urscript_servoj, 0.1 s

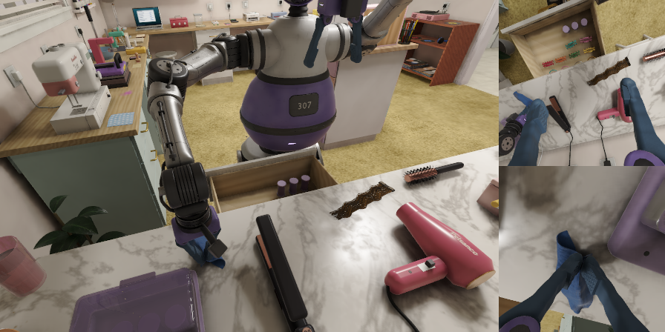R joints 93 38 -114 48 107 -75 -3, 633 -426 200, 0 0 -100, 19 -98 0, 2. L joints 130 -5 -99 62 -49 98 -113, 439 -72 537, 0 0 -100, 0 100 0, 100. Torso joints 132. Camera 971 -383 694, -78 16 -61, 23 97 -3
servoj([1.6181, 0.6633, -1.9837, 0.8433, 1.8614, -1.3100, -0.0524]) # right
rq_move(250) # right
servoj([2.2663, -0.0864, -1.7244, 1.0873, -0.8606, 1.7150, -1.9679]) # left
rq_move(0) # left
set_torso([0.132])

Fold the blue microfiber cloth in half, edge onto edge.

servoj([1.6160, 0.6626, -1.9761, 0.8485, 1.8547, -1.3118, -0.1049]) # right
